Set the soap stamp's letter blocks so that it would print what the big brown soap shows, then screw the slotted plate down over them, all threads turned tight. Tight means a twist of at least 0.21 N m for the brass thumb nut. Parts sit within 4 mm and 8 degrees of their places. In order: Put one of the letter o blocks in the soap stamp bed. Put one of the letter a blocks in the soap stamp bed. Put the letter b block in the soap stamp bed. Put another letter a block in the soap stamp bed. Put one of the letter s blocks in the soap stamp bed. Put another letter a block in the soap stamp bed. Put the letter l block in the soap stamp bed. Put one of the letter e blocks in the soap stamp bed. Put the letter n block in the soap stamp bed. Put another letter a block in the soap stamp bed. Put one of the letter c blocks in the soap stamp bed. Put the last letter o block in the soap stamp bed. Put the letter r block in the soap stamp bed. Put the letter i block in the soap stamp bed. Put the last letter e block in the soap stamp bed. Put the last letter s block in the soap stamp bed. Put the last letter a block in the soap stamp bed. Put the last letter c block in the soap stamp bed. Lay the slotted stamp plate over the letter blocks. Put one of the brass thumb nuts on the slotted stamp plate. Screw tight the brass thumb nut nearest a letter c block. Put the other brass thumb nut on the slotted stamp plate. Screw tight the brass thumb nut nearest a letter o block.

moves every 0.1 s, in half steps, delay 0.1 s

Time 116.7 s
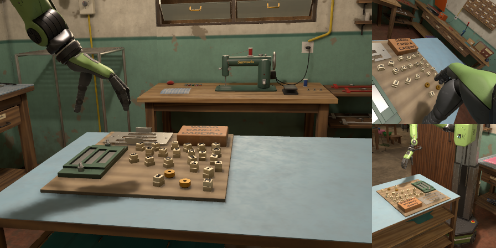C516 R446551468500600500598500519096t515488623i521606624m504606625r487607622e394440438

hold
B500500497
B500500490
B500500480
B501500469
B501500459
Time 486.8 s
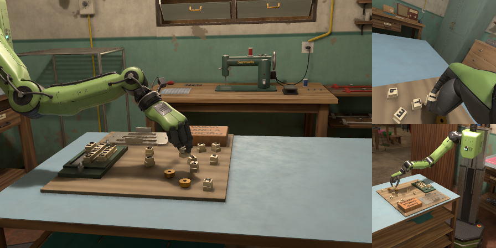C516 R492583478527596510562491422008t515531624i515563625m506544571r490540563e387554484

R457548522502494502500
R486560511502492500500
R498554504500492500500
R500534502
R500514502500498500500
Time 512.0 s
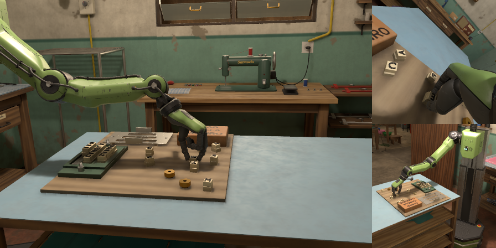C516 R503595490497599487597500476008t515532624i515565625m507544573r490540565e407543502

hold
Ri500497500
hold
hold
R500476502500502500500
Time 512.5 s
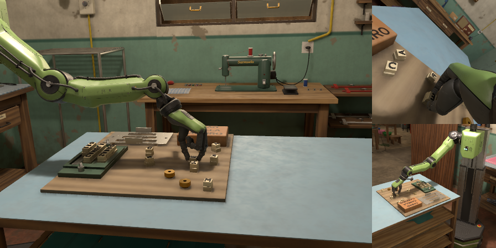C516 R503595490497599487597500476007t515532624i515564625m507543571r490540563e407543502

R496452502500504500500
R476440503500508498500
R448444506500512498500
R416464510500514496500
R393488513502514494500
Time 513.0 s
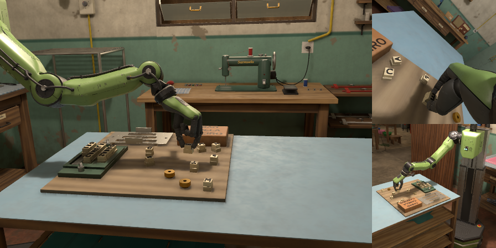C516 R496582492498599487595498470007t515532624i515564625m507543571r490540563e399550497

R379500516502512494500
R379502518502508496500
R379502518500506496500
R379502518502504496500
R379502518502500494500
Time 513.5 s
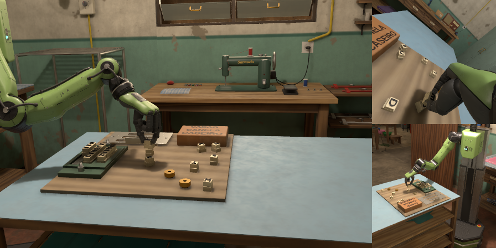C516 R464582495503599488592493462007t515532624i515564625m507543571r490540563e372562485

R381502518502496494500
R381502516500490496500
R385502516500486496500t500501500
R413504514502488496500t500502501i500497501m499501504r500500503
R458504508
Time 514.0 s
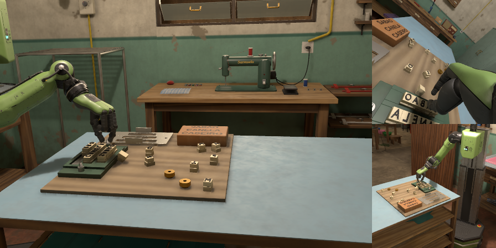C516 R434582499509599489594487469003t515535624i515562625m507543571r490540563e347558469

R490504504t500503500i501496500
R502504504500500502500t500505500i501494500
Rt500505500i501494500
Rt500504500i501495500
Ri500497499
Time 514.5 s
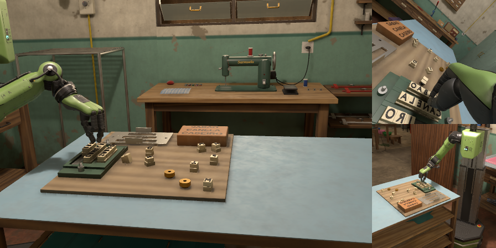C516 R431582500510599490595488470000t515540625i517555626m506544575r490540566e346558469

Rt500503499i500496499m500500498r500500499
R518500499498504504500t500500499i500499499
R540500498496510510500t500492500i499507500m500500499
R564500499497512518500t500484500i499515500m500500501r500500501
R582500498495510524500t500484500i499516500
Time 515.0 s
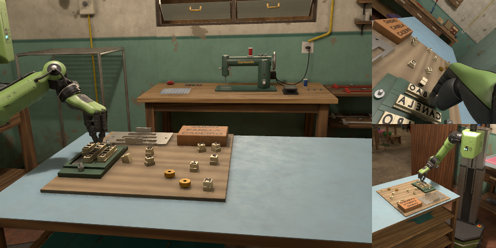C516 R436582499504599488594492466000t515537624i516556625m506544573r490540565e355563477

R584504498495504526500i499511500
R576512496495498522500
R550524496497494514500
R522534497498492506500
R502528498
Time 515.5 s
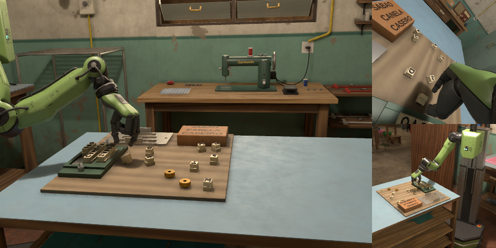C516 R454586499485598485593509466019t515523624i515570625m506544574r490540566e373564490

R498514498
R500502500500498498500
R500500500
hold
R500510500500498500500
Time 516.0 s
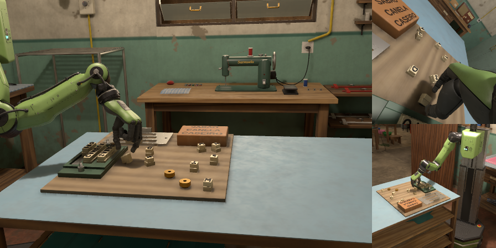C516 R454589499486598484594509468019t515523624i515570625m506544574r490540566e372564489

R500524502500496500500
R498532502500494500500
R498528502500494500500
R500518500
hold
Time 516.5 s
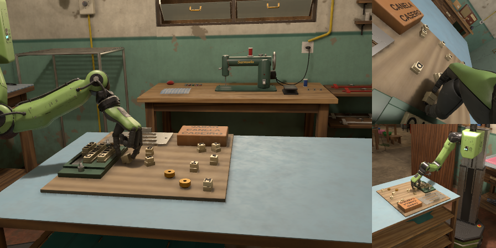C516 R454595499486598484596509472019t515524624i515570625m506544574r490540566e369565490

hold
hold
Rt500504500i500495500
hold
Rt500504500i500495500
Rt500499500i500495500
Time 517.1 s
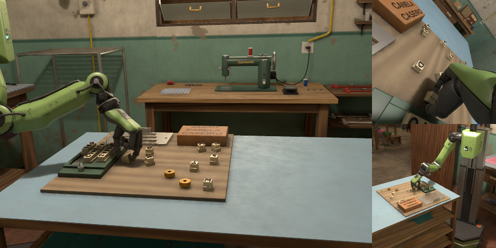C516 R454596499486598484596509472014t515526624i515567626m506544574r490540566e369565490

Rt500502500i500496499
Rt500504499m500500498r500500497
Rt500507499i500496499m500500497
Rm500500497r500500497
Rm500500497r500501498
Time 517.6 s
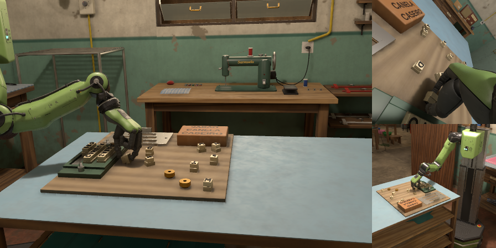C516 R454596499486598484596509472013t515526624i515565626m506544572r490540563e369565490

Rt501505499i501495499m500500497r500501498
hold
R500494500
R502474500500504500500
R508458490500514500500
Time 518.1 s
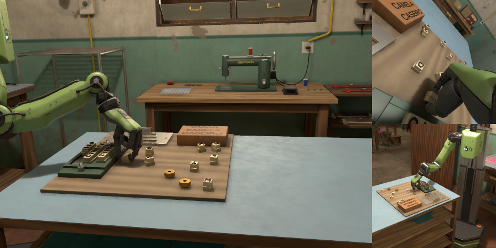C516 R454595499486598484595509471013t515527624i515565626m506544569r490541561e370565490

R510458461500532500500
R513472431500548500500
R512486411500558500500
R512500411500556500500
R507520434500538500500
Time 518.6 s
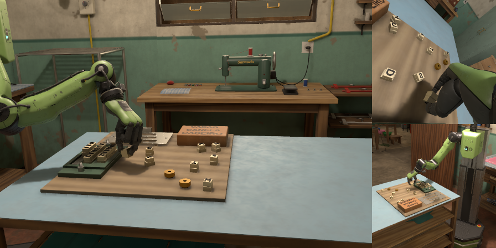C516 R456587484481598490578509438013t515527624i515565626m506544569r490541561e378558483

R502536460498516500500
R499540482498500500500
R500532494500494500500
R500516500
hold
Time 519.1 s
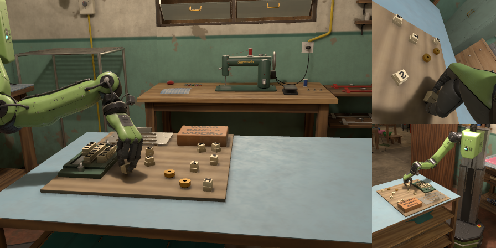C516 R457595477480598492572509431013t515527624i515565626m506544569r490541561e377558482

hold
R498502498504514494500
R498502498508530490500
R498502498510538490500
R498504498508536490500
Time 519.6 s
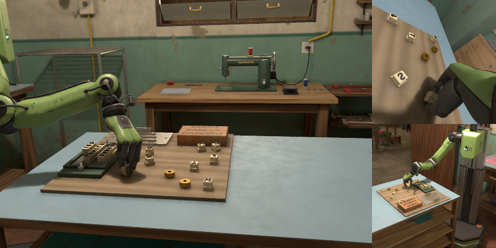C516 R457596477485599499559508420013t515527624i515565626m506544569r490541561e377558482

R498502498506522494500
R498502498502508498500
hold
hold
Rt501504499i500497499
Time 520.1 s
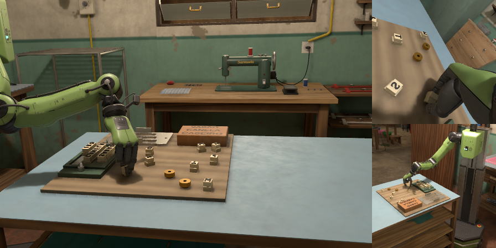C516 R457596477489599503551508414013t515526624i515565626m506544569r490541561e378558482

Rt500501500i500499500
Rt500499500i500501500
Rt500498500i500502500
Rt500497500i500503500
Rt500496500i500504500
Rt500497500i500504500
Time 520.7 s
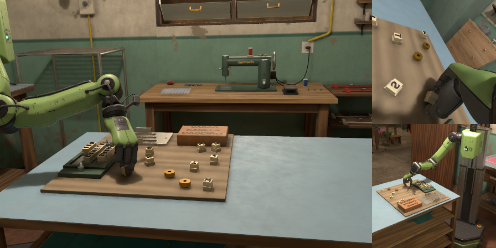C516 R457596476488599503551508414019t514523624i516568626m506544569r490541561e377558482

Rt501500500m500500502r500499502
Rr500499504
Rm500500502
Rm500500502
R500494502m500500502r500500501
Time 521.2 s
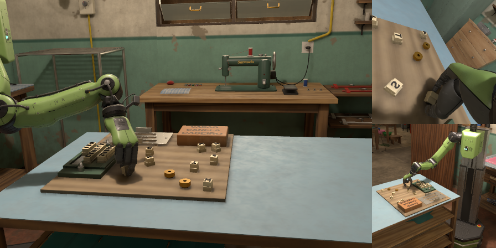C516 R457596476488599503551508415020t515523624i516571626m506544571r490540565e377558482

R500486502m500500502
R500476500498500500500m500500502
R500468500
R500456500498504500500m500500502
R500450500498504500500
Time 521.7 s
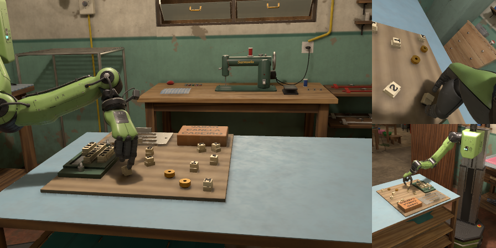C516 R457589477488599501550507414020t515523624i516571626m506544574r490540565e379556481

R500464502492478498500
R500488504486452499500
R496518504488454499500r500500501
R498536502494472498500
R500530502498486500500
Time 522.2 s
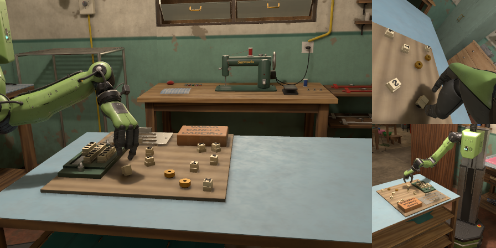C516 R457588477491599490572500431020t515523624i516571626m506544574r490540566e374557477

hold
hold
hold
R500500502490476506500
R500502506481450513500
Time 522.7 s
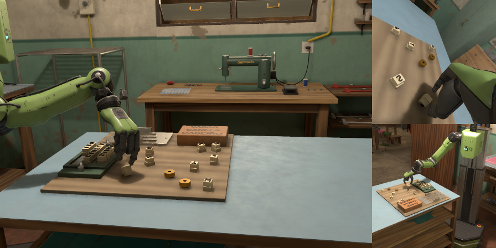C516 R457590477490599487578500437020t515523624i516571626m506544574r490540566e373558477

R500502508475440515500
R498502508475438513500
R498504508472438509500
R496506508472440505500
R494504508470440501500
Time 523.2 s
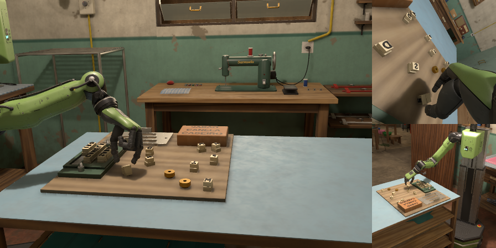C516 R457590477495590458599500488020t515523624i516571626m506544574r490540566e367559475

R492504508470440499500
R492506506470440495500
R492508506470442493500
R492512504472444491500
R492520502475448489500
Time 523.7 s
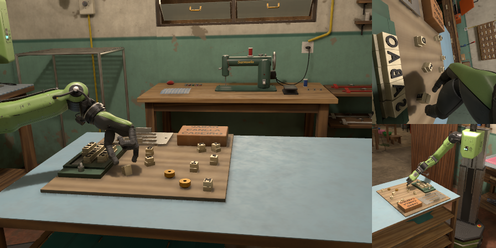C516 R456591478528575440591500542020t515523624i516571626m506544574r490540566e354556467

R494528502488464493500
R496534500496482496500
R498524502
hold
hold
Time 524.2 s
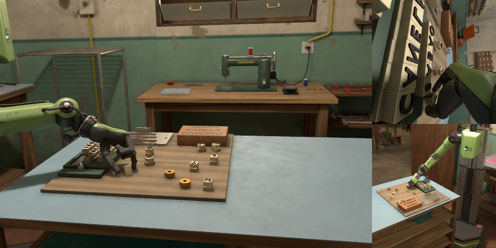C516 R456597479541570441582500557020t515523624i516571626m506544574r490540566e350555465

R500500500
Rt500504500i500495500
R500500500t500505500i500494500
Rt500505500i500494500
Rt500504500i500494500
Rt500504500i500494500
Rt499504500i500494500
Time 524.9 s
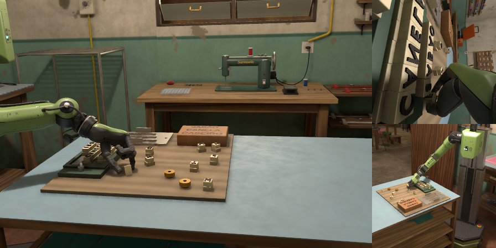C516 R456597478541570441582500557010t515529624i516563626m506544575r490540566e350555465

Rt500502500i500498499
Rt500504499i500494498m500500499r500500499
Ri501494498m500500497r500500497
Rt501505499i501494499
Rm500500497r500500497
